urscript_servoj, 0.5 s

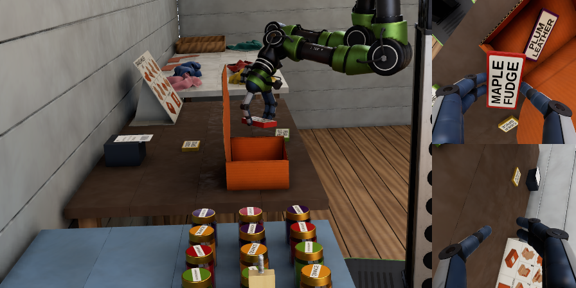R joints 24 -2 102 13 -95 -67, 516 -274 936, 57 57 -59, 42 42 81, 42, tips 0 -30 145, 12 29 147, -12 29 147. L joints -20 -12 113 -41 -85 -111, 419 183 913, 5 5 -100, 63 78 7, 50, tips 0 33 145, 12 -34 147, -12 -34 147. Torso joints 738. Base. Camera 167 1892 1326, 21 -94 -27, -98 -21 -5
servoj([0.4181, -0.0341, 1.7773, 0.2224, -1.6494, -1.1761]) # right
rq_move(171) # right
set_thumb([0.000, -0.030, 0.145]) # right
set_index([0.012, 0.029, 0.147]) # right
set_middle([-0.012, 0.029, 0.147]) # right
servoj([-0.3512, -0.2130, 1.9685, -0.7197, -1.4773, -1.9299]) # left
rq_move(155) # left
set_thumb([0.000, 0.033, 0.145]) # left
set_index([0.012, -0.034, 0.147]) # left
set_middle([-0.012, -0.034, 0.147]) # left
set_torso([0.738])
set_base([0.000, 0.000, 0.0000])

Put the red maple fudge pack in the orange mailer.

set_thumb([0.000, -0.029, 0.146]) # right
set_index([0.012, 0.030, 0.146]) # right
servoj([0.1007, -0.2335, 1.9670, -0.6207, -1.3580, -2.0185]) # left
rq_move(184) # left
set_thumb([0.000, 0.018, 0.142]) # left
set_index([0.012, -0.020, 0.144]) # left
set_middle([-0.012, -0.021, 0.144]) # left
set_base([0.000, 0.000, -0.0002])
